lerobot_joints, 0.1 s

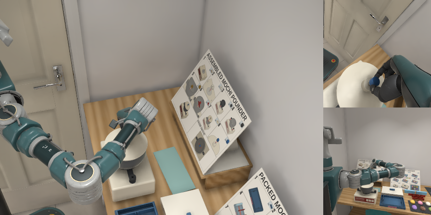R joints 99 77 -98 110 124 -71 -62, 420 -238 261, -2 0 -100, 1 100 0, 8, tips 15 31 123, 15 63 125, 7 45 62, -10 43 56, -22 42 51. Torso joints 799. Base. Camera -43 -1171 1449, 39 58 -71, 85 -53 3
{"j1.pos": 98.6, "j2.pos": 77.1, "j3.pos": -98.5, "j4.pos": 109.7, "j5.pos": 124.2, "j6.pos": -71.1, "j7.pos": -62.2, "grip.pos": 8, "thumb_x.pos": 15.5, "thumb_y.pos": 31.4, "thumb_z.pos": 123.3, "index_x.pos": 15.3, "index_y.pos": 62.8, "index_z.pos": 124.7, "middle_x.pos": 6.7, "middle_y.pos": 45.3, "middle_z.pos": 62.3, "ring_x.pos": -10.1, "ring_y.pos": 43.3, "ring_z.pos": 55.6, "little_x.pos": -21.9, "little_y.pos": 42.1, "little_z.pos": 50.7, "t1.pos": 799.4, "forward.pos": 0.0, "left.pos": 0.0, "turn_left.pos": 0.0}

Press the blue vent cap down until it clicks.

{"j1.pos": 98.0, "j2.pos": 76.8, "j3.pos": -98.6, "j4.pos": 108.9, "j5.pos": 124.8, "j6.pos": -71.0, "j7.pos": -62.9, "grip.pos": 0, "thumb_x.pos": 20.4, "thumb_y.pos": 65.7, "thumb_z.pos": 106.9, "index_x.pos": 22.3, "index_y.pos": 28.4, "index_z.pos": 107.4, "middle_x.pos": 6.6, "middle_y.pos": 45.4, "middle_z.pos": 62.2, "ring_x.pos": -10.3, "ring_y.pos": 43.7, "ring_z.pos": 55.4, "little_x.pos": -21.3, "little_y.pos": 41.7, "little_z.pos": 51.0, "t1.pos": 799.4, "forward.pos": 0.0, "left.pos": 0.0, "turn_left.pos": 0.0}
